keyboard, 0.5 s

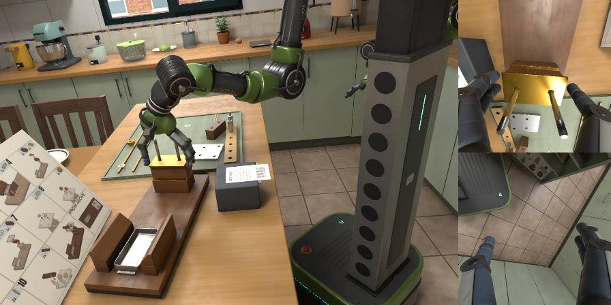R 510 530 1302, -24 91 34, -52 -42 74, 126, tips 0 -75 146, 12 74 147, -12 74 147. L -210 404 741, 1 100 1, -98 1 20, 108, tips 0 62 145, 12 -63 146, -12 -63 146. Base. Camera 1386, -5 47 88, 99 11 0

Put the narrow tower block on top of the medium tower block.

L> r50 w1 z5
